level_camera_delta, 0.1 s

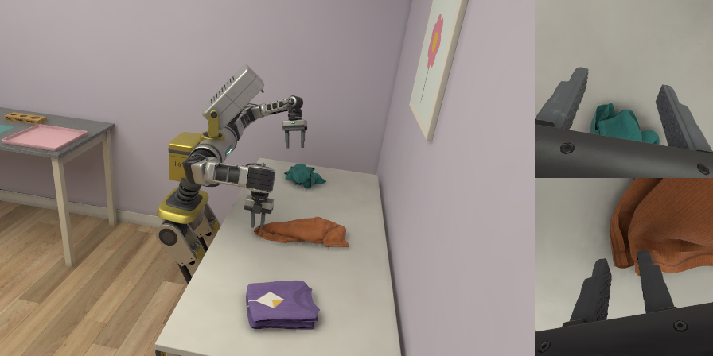R 35 915 1531, 0 100 -1, 98 0 -20, 27. L 192 704 1948, 7 90 -42, -89 25 38, 66. Base. Camera 1735, 3 41 91, 100 -8 0

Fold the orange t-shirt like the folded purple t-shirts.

R497501501500501500500 L500500500
